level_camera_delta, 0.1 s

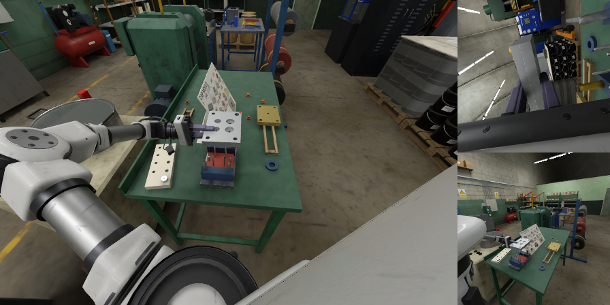R -64 384 461, 100 -1 -7, 1 100 1, 22. Base. Head -26 47. Camera 605, 0 73 68, 100 0 0

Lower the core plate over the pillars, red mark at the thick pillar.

R500497499501500497478 B506512494
